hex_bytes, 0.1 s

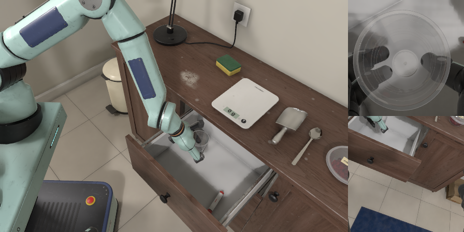R -92 525 102, 55 59 58, 82 -25 -52, 152, tips 0 -92 177, 15 90 178, -15 90 178. L 90 840 540, 44 88 15, 30 0 -95, 41, tips 0 32 176, 15 -32 178, -15 -31 178. Camera 967, 0 77 64, 100 0 0

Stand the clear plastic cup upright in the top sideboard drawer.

8008008008008008000008008008008008008008008008007837FE8E3800800800D34800800800800800800800800800
